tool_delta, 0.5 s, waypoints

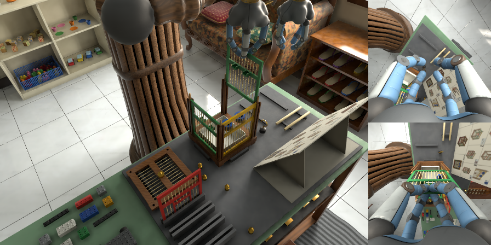R 168 548 830, -1 100 0, -17 0 -99, 8, tips 0 -14 178, 13 -1 177, -1 14 178, -13 2 178. L 379 632 1001, 0 100 0, 86 0 51, 37, tips 0 28 179, 28 0 179, 0 -28 179, -27 0 178. Base. Camera 973, -5 73 68, 100 7 0

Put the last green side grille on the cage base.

R503500620499500500492t497512493i488509493m509486492r517489490 L500500500500500500501t500501500i500500500m500500500r500500500 B500500500
